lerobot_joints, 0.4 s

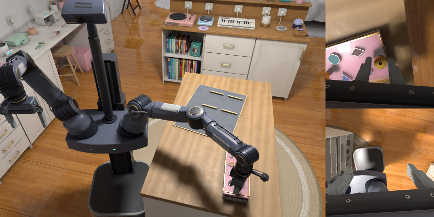R joints -12 10 14 67 -22 111 20, 397 -203 1284, 0 0 -100, 0 -100 0, 110. L joints -126 -61 -112 27 -76 96 23, 500 647 961, 0 0 -100, 81 -59 0, 32. Torso joints 531. Base. Camera 1144 317 1983, -76 1 -65, 2 100 -1
{"right_j1.pos": -12.2, "right_j2.pos": 10.4, "right_j3.pos": 14.1, "right_j4.pos": 67.1, "right_j5.pos": -21.9, "right_j6.pos": 110.6, "right_j7.pos": 19.9, "right_grip.pos": 100, "left_j1.pos": -125.7, "left_j2.pos": -61.2, "left_j3.pos": -111.8, "left_j4.pos": 27.4, "left_j5.pos": -75.8, "left_j6.pos": 95.8, "left_j7.pos": 22.6, "left_grip.pos": 29, "t1.pos": 530.6, "forward.pos": 0.0, "left.pos": 0.0, "turn_left.pos": 0.0}

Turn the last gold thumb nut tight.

{"right_j1.pos": -12.1, "right_j2.pos": 10.3, "right_j3.pos": 14.1, "right_j4.pos": 67.3, "right_j5.pos": -21.8, "right_j6.pos": 110.4, "right_j7.pos": 19.9, "right_grip.pos": 100, "left_j1.pos": -126.7, "left_j2.pos": -60.6, "left_j3.pos": -116.4, "left_j4.pos": 26.5, "left_j5.pos": -71.7, "left_j6.pos": 95.3, "left_j7.pos": 72.2, "left_grip.pos": 29, "t1.pos": 531.3, "forward.pos": 0.0, "left.pos": 0.0, "turn_left.pos": 0.0}
